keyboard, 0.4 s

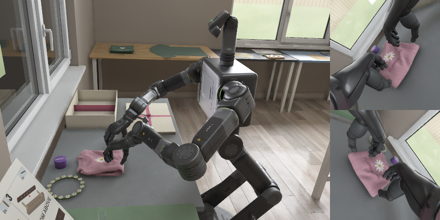R -202 743 1206, -14 99 -2, -79 -13 -61, 39, tips 15 20 124, 21 74 126, 4 74 125, -13 75 122, -28 77 109. L -179 744 1078, -14 99 -2, 93 12 -36, 39, tips 15 -20 124, 21 -74 125, 4 -74 125, -13 -74 122, -27 -77 109. Base. Camera 812, 2 41 91, 100 -5 0

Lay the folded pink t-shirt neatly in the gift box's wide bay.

R> d23 f9 s2 e1 j2 z2 thumb 0 -2 0 L> d23 f8 w5 k1 q1 j2 ring 0 -2 0
